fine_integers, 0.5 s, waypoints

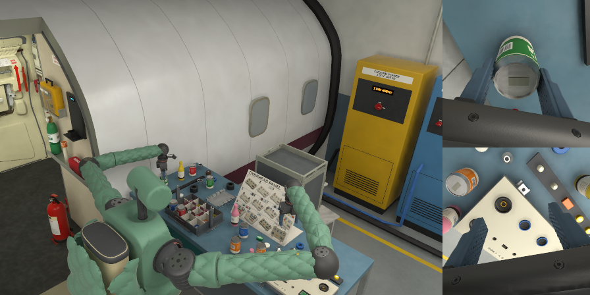R 738 -288 240, 0 0 -100, 87 -49 0, 76. L 687 724 75, 0 1 -100, -50 -87 0, 51. Base. Camera -604 -1103 1447, 63 62 -46, 71 -70 3
73784,-28834,24048,-27108,-15825,-28,7606,68703,72435,7516,-30323,8031,42,5135,0,0,0

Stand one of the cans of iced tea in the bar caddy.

73739,-28856,24081,-27095,-15819,-46,7606,69282,68107,15715,-30226,8413,8,4250,4,3,-1
